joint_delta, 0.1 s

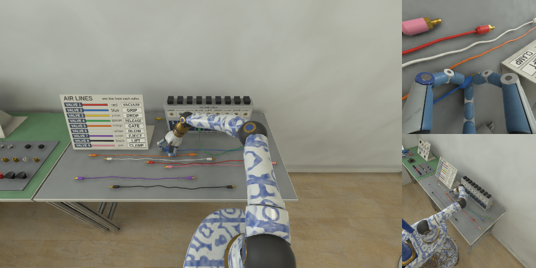R joints 10 80 65 74 -42 48 0, 560 348 859, -10 54 -84, 76 58 28, 15, tips 0 -18 132, 12 8 133, -13 7 133. Torso joints 572. Base. Head 0 48. Camera 19 151 1595, 67 0 -74, 0 -100 0

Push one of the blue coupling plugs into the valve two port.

R502502502506494496503485t500503500i496497497m503499497 T499 B500500500 E500500
